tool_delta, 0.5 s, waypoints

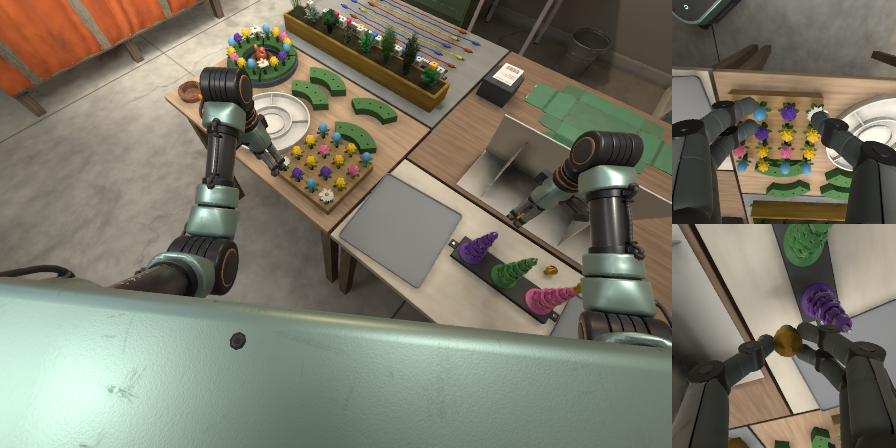R 461 619 324, 0 100 0, -86 0 -51, 18, tips 0 -16 145, 12 20 146, -12 18 146. L -177 586 462, 8 99 8, -74 1 67, 50, tips 0 34 146, 12 -33 147, -12 -33 147. Base. Camera 815, 0 90 44, 100 0 0

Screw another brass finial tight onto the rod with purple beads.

R499561484499500414485t500512495i500490497m500490497 L500500500500500500501t500500500i500500500m500500500 B500500500
